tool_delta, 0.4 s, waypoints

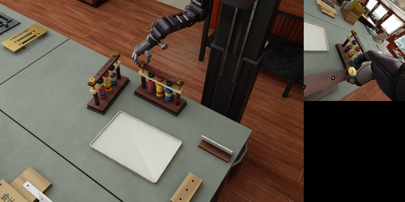R -51 865 1002, 0 100 1, -99 0 -12, 28, tips 15 20 104, 20 59 105, 6 61 106, -8 36 47, -19 35 43. Base. Camera 1061, -1 75 66, 100 1 0

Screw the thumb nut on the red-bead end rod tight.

R500500500495501457505t498496500i500502500m500501500r500498505l500498504
